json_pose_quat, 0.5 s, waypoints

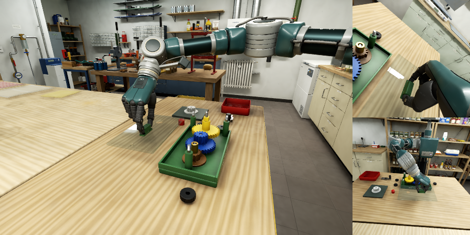R 647 -76 72, -1 1 -100, -1 100 1, 18, tips 16 24 124, 17 69 125, 6 45 62, -10 43 56, -22 42 51. Base. Camera 383 331 290, 35 -86 -37, -93 -38 -1
{"arm": {"position": [0.647, -0.076, 0.072], "rotation": [0.005, 0.004, -1.000, -0.003], "gripper": 0.018, "thumb": [0.016, 0.024, 0.124], "index": [0.017, 0.069, 0.125], "middle": [0.006, 0.045, 0.062], "ring": [-0.010, 0.043, 0.056], "little": [-0.022, 0.042, 0.051]}, "base": [0.000, 0.000, 0.000]}

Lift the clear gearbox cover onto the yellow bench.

{"arm": {"position": [0.651, -0.077, 0.027], "rotation": [0.002, 0.003, -1.000, -0.001], "gripper": 0.004, "thumb": [0.015, 0.030, 0.123], "index": [0.017, 0.063, 0.124]}}
